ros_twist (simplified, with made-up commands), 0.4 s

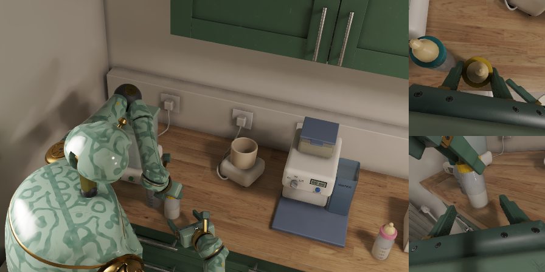R 379 152 972, -2 97 -24, 100 2 0, 84. L 377 234 1021, 45 35 -82, 60 -80 -1, 50. Camera -145 -893 2249, 38 68 -62, 89 -46 4

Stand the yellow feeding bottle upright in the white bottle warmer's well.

right_twist: {linear: {x: 0.000, y: 0.000, z: 0.000}, angular: {x: 0.00, y: 0.00, z: 0.00}}
right_gripper: {position: 0.084}
left_twist: {linear: {x: 0.028, y: 0.007, z: 0.093}, angular: {x: 0.00, y: 0.00, z: 0.00}}
left_gripper: {position: 0.040}
